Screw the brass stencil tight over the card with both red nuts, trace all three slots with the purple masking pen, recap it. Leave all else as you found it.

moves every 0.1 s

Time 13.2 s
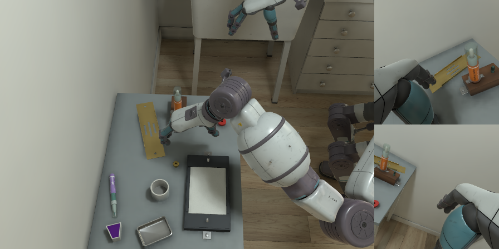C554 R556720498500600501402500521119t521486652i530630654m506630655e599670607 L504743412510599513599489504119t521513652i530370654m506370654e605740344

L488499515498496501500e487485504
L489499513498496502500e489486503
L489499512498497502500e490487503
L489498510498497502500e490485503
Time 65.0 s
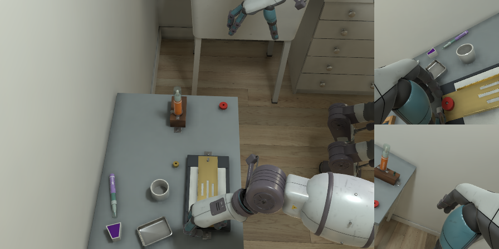C554 R556720498500600500402500521119t521486652i530630654m506630655e599670607 L516753345500600500598500517032t521468653i534416655m509416654e654693319

L500501521500484499500
L499502517500482500500
L499500506500483501500
L500501501500489500500
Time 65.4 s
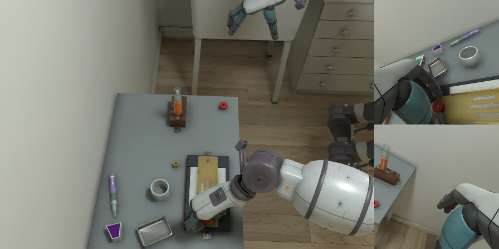C554 R556720498500600500402500521119t521486652i530630654m506630655e599670607 L516754351499600500591500541032t521468653i534416655m509416654e650696319

hold
hold
L500499500t500499500i500502500m500502500
Lt500496500i500505500m500505500
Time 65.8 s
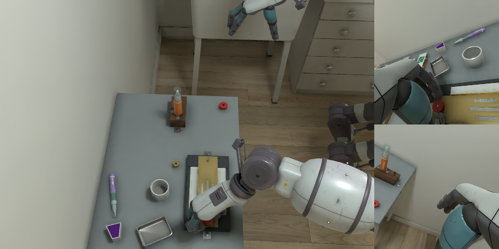C554 R556720498500600500402500521119t521486652i530630654m506630655e599670607 L516754351500600500590500544031t521468653i534417655m509416654e649696319

Li500505500
Lt500496500i500505500m500505500
Lt500499500i500505500m500505500
Lt500501500i500506500m500505500
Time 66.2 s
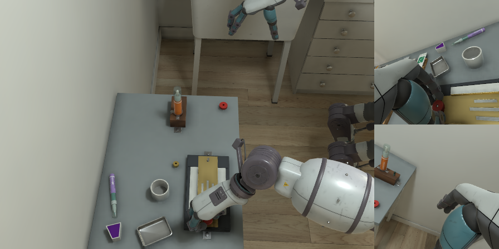C554 R556720498500600500402500521119t521486652i530630654m506630655e599670607 L516754351500600500590500544022t521465653i534422655m509422655e649696319

Lt500494499i499504499m500502499
Lt502479494i498509496m500508496
Lt503467488i497514494m499513493
Lt504464486i497517494m499516493
Lt504465486i497518494m499516493
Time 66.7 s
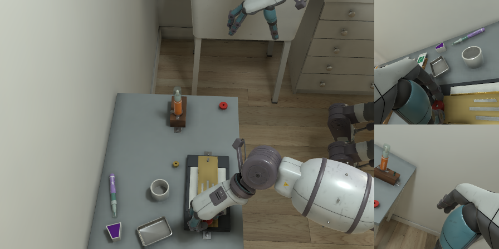C554 R556720498500600500402500521119t521486652i530630654m506630655e599670607 L516754351500600500590500544017t521461652i534424655m509424654e649696319

hold
Li497518493
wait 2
L500500500500507500500
L500500500500515500500
L500500499500519501500
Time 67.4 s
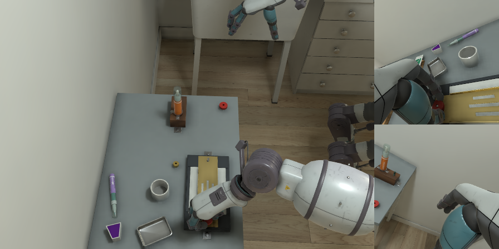C554 R556720498500600500402500520119t521486652i530630654m506630655e599670607 L516754351500600500594500534017t521461652i534424654m509424654e650695319

L500500499500519501500
L500500500500519500500
L499500500500519500500
L499500500500518500500e504502499
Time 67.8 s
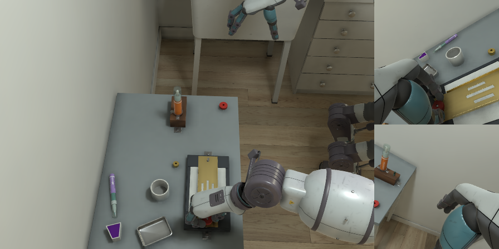C554 R556720498500600500402500521119t521486652i530630654m506630655e599670607 L516754351500600500600500506017t521461652i534424654m509424654e653693319

L500500500500518501500
L499500500500519501500
L499500500500519501500
L499500500500518500500
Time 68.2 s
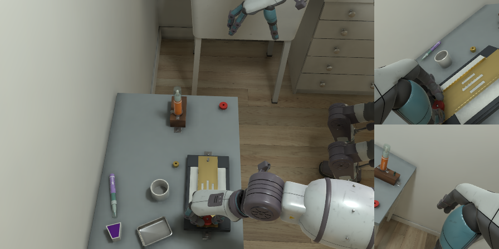C554 R556720498500600500402500521119t521486652i530630654m506630655e599670607 L516754350500600500598500478017t522461652i534424654m509425654e653694319

L499500500500518500500
L499500500501519500500
L499500500501519500500
L499500500500519500500
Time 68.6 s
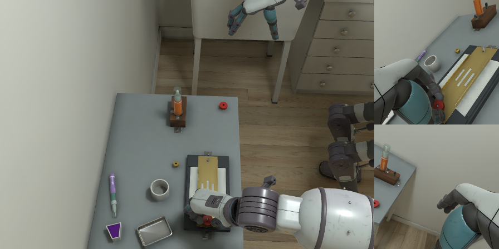C554 R556720498500600500402500521119t521486652i530630654m506630655e599670607 L516754350500600500588500452017t522461652i534424654m509425654e650696319

L499499501500519500500
L499499501500518500500
L499499501500518500500
L499499501500519500500
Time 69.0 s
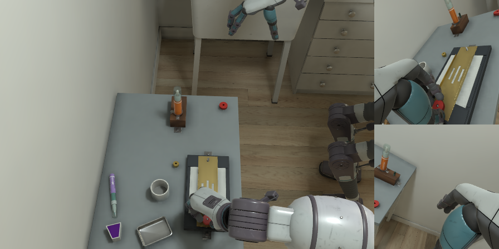C554 R556720498500600500402500521119t521486652i530630654m506630655e599670607 L516754350500600500572500430017t522461652i534424654m509425654e644700320

L499500501500519500500
L499500501500519500500
L499499501500519500500
L499500501500518499500
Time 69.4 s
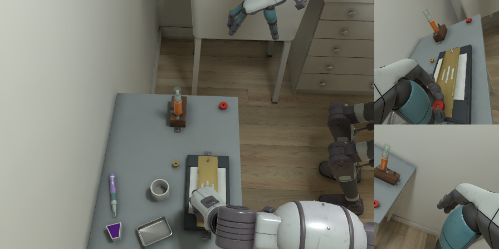C554 R556720498500600501402500521119t521486652i530630654m506630655e599670607 L516754350499600500549501413017t522461653i534424654m509425654e637705322

L500500501500518499500
L500500501499519500500
L500500501499518500500
L500500501500511499500
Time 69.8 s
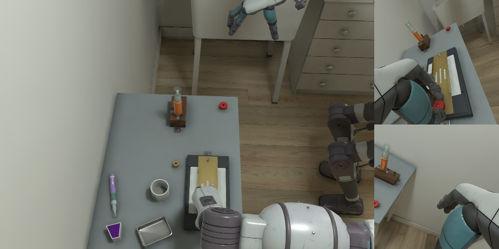C554 R556720498500600501402500521119t521486652i530630654m506630655e599670607 L516754350499600500524500403016t524461653i534424655m508426654e629710325

Lt500466487i497519493
hold
hold
Lt500482495i498510497m500507497
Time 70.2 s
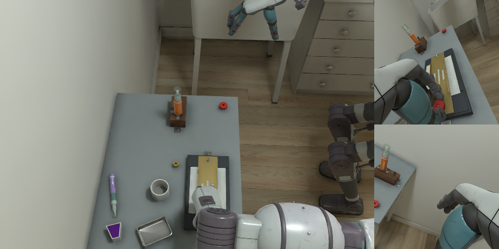C554 R556720498500600500402500521119t521486652i530630654m506630655e599670607 L516754350499600500521500402016t524461653i535424655m508426654e627710325

Lt501500500i499500500m500501500
Lt500501500i499499500m500499500
Li500499500
Lt500499499i500499499m500499499
Lt500500499i500499500
Lt500503500i500495500m500495500
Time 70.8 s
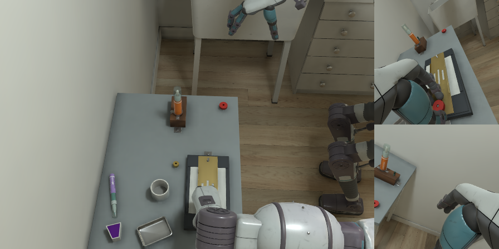C554 R556720498500600500402500521119t521486652i530630654m506630655e599670607 L516754350500600500521500402022t524465653i535422654m508423654e627710325

Lt498506500i500493500m500491500
Li499495500m501491500
Lt498502500m501496500
hold
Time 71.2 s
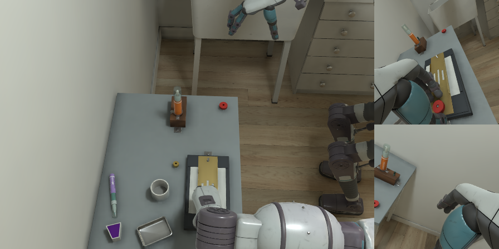C554 R556720498500600500402500521119t521486652i530630654m506630655e599670607 L516754350500600500521500402034t522469653i534415655m509415654e627710325

Lm500501501
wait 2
L500496501
L500494501500497500500
L500495501500483500500
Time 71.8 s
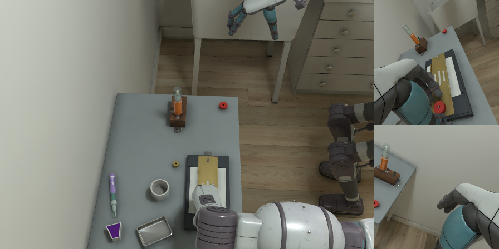C554 R556720498500600500402500521119t521486652i530630654m506630655e599670607 L516753351500600500523500403034t522469653i534415655m509415655e628710325

L500498500500468500500
L502499499500461500500
L502499500500460501500
L500499500501460501500e536480491
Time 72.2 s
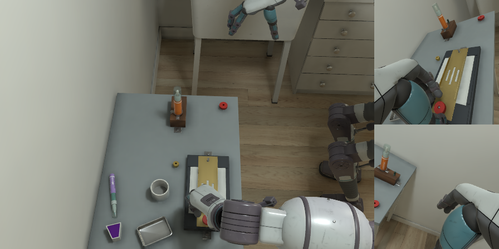C554 R556719498500600500402500520119t521486652i530630654m506630655e599670607 L516752351501600499568499427034t522469653i534415655m509415655e642701320

L500500500501461501500
L500500500501463501500
L501501500500465501500
L500500501500466501500
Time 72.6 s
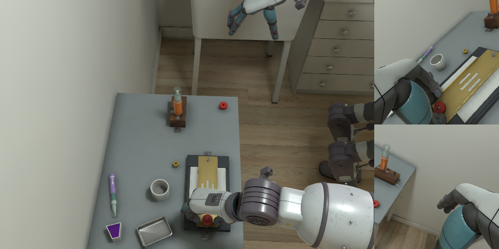C554 R556720498500600500402500521119t521486652i530630654m506630655e599670607 L516752350501600500597499474034t522469653i534415655m509415655e652695319

L500500501500466501500
L500500500499466500500
L500504500499464500500
L499506500500465500500i500502500m500502500
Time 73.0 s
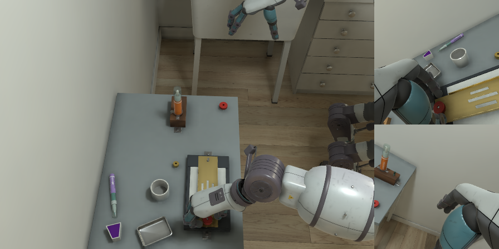C554 R556720498500600500402500521119t521486652i530630654m506630655e599670607 L516753351500600501597499525034t522469653i534415655m509415655e651695319

L499505499499477501500t499496500i500505500m500506500
Li500505500
Li500505500m500506500
L501499500t500502500i500505500m500506500
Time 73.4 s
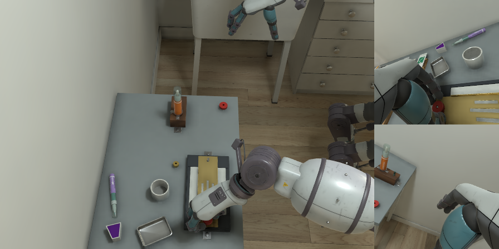C554 R556720498500600500402500521119t521486652i530630654m506630655e599670607 L516754350499600500590501544025t521466653i534421655m509422655e649696319

Lt500502500i500505500m500506500
Li500505500m500501499
Lt501493499i499503499m500504498
Lt502479494i498509496m499510495
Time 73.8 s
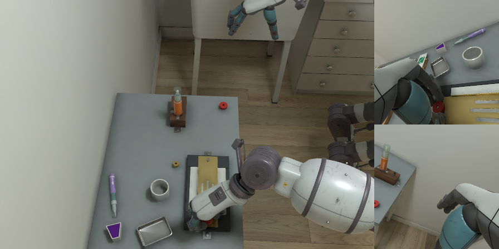C554 R556720498500600500402500521119t521486652i530630654m506630655e599670607 L516754350499600500590501544022t521467653i534425655m509425655e649696319

Lt503467489i498515494m499516493
Lt503466488i498517494m499517492
Lt503466488i497517494m499517492
Lm498518492
hold
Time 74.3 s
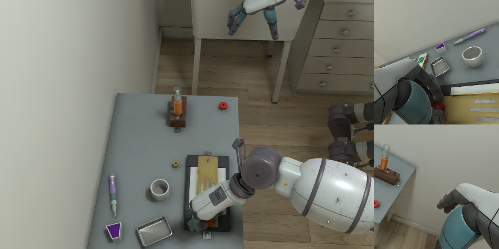C554 R556720498500600500402500521119t521486652i530630654m506630655e599670607 L516754351499600500590501544017t522463653i534426654m508426654e649696319

Li497517493
L500500500500501500500
L500500500500507500500
L500500500500515500500
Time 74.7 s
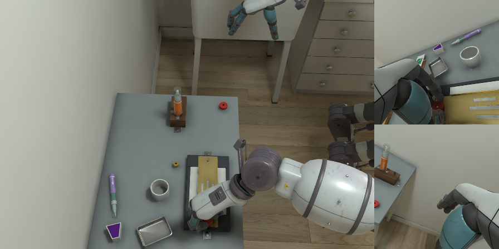C554 R556720498500600500402500521119t521486652i530630654m506630655e599670607 L516754351500600500593500537016t523463653i534426654m508427654e649696319

L500500500500518500500
L500500500500519500500
L500500501500519500500
L500500501501519501500t500467487
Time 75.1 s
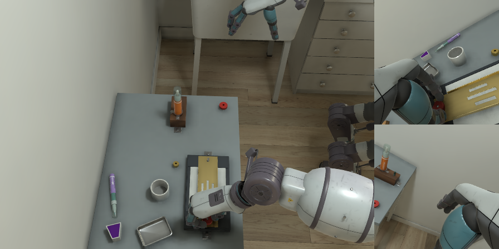C554 R556720498500600500402500520119t521486652i530630654m506630655e599670607 L516754350500600500600500510016t524463653i534426654m507428654e652694319

L500500501501519501500
L500500501500519500500
L499500501500518500500
L499500502500519501500t498468487
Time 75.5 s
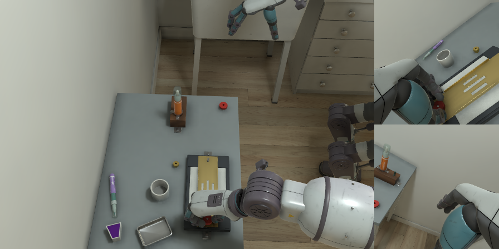C554 R556720498500600500402500520119t521486652i530630654m506630655e599670607 L516754350500600500598500483015t525463653i534425654m507429654e653693319

L500500502500519501500
L500499502500519500500
L499499502500519500500
L499500502500519500500
